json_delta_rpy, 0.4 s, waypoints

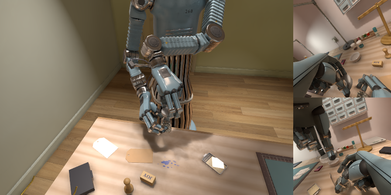R 539 -175 102, 39 77 -51, 90 -44 1, 38, tips 16 65 127, 26 119 128, 6 120 128, -10 64 58, -22 62 51. L 554 -169 185, 0 1 -100, -96 -28 -1, 41, tips 17 -61 127, 26 -118 128, 7 -119 128, -10 -65 58, -22 -62 51. Camera 1008 -287 591, -80 8 -60, 13 99 -5

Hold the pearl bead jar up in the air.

{"right": {"position": {"x": -0.1, "y": -0.7, "z": -0.9}, "grip": 0.22, "thumb": {"thumb_x": 1.7, "thumb_y": 24.8, "thumb_z": -5.6}, "index": {"index_x": -2.1, "index_y": -19.8, "index_z": -3.2}, "middle": {"middle_x": -0.5, "middle_y": -19.9, "middle_z": -4.3}, "ring": {"ring_x": -0.1, "ring_y": -0.2, "ring_z": 0.4}, "little": {"little_x": 0.2, "little_y": 0.0, "little_z": 0.0}}, "left": {"position": {"x": -6.7, "y": -5.2, "z": -30.0}, "rotation": {"roll": -0.8, "pitch": 0.2, "yaw": -0.7}, "grip": 0.24, "thumb": {"thumb_x": 1.3, "thumb_y": -17.7, "thumb_z": -2.1}, "index": {"index_x": -1.7, "index_y": 12.9, "index_z": -1.3}, "middle": {"middle_x": -0.2, "middle_y": 13.6, "middle_z": -2.7}, "ring": {"ring_x": -0.4, "ring_y": -0.1, "ring_z": 0.0}, "little": {"little_x": 0.6, "little_y": 0.1, "little_z": -0.2}}}
